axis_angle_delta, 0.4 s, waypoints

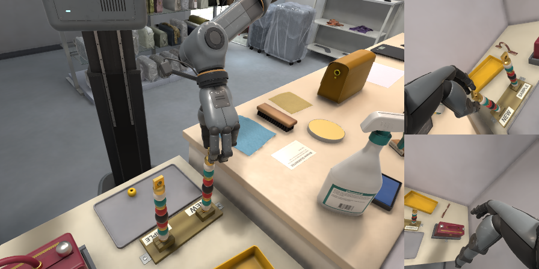R 549 -129 551, 0 0 -100, 100 0 0, 96, tips 17 -13 122, 29 106 123, 6 107 125, -18 107 121. L 582 232 244, -2 0 -100, -99 -12 2, 28, tips 17 -25 123, 26 -69 125, 6 -69 124, -13 -40 66. Base. Camera 977 97 606, -76 22 -61, 24 97 4

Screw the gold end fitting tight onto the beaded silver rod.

right position: 0.1 -0.1 0.0
left position: 0.1 -0.1 0.0; rotation: 0.01 0.00 1.00 47.8; gripper: 2.8; thumb: 0.0 0.0 0.0; index: 0.0 0.0 0.0; middle: 0.0 0.0 0.0; ring: 0.0 0.0 0.0
base: 0.0 0.0 0.0
